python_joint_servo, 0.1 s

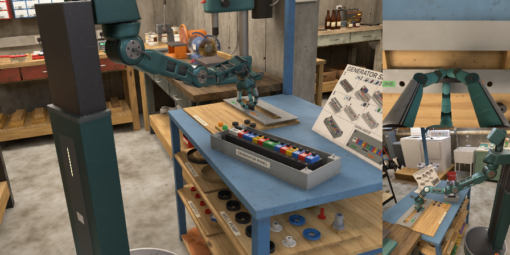R joints 0 59 39 23 -54 131, 766 18 51, 25 -10 -96, -78 -61 -13, 14, tips 0 -9 153, 8 5 153, -24 14 152. Torso joints 578. Base. Camera -603 -1105 576, 62 71 -34, 74 -67 -6
arm.servo_j([0.004, 1.022, 0.684, 0.408, -0.935, 2.287])
arm.gripper.move(0.014)
arm.move_thumb(0.000, -0.009, 0.153)
arm.move_index(0.008, 0.005, 0.153)
arm.move_middle(-0.024, 0.014, 0.152)
torso.move(0.578)
base.move(0.000, 0.000, 0.000)

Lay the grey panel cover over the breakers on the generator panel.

arm.servo_j([0.003, 1.019, 0.691, 0.407, -0.940, 2.289])
arm.gripper.move(0.003)
arm.move_thumb(0.000, -0.003, 0.150)
arm.move_index(0.001, 0.001, 0.149)
arm.move_middle(-0.018, 0.010, 0.150)
